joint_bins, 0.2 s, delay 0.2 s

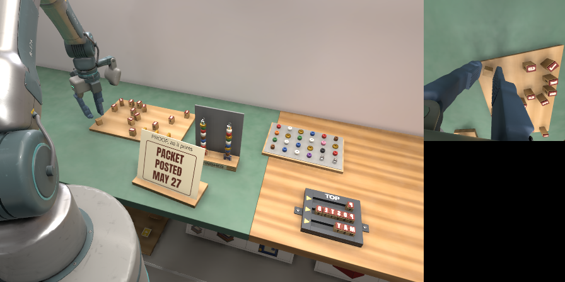R joints -11 54 87 0 39 147, 639 117 57, -1 0 -100, 70 -71 0, 26. Torso joints 294. Base. Camera -249 -298 686, 76 0 -65, 2 -100 2

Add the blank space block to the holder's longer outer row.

128 132 127 128 126 128 74 128 128 128 128
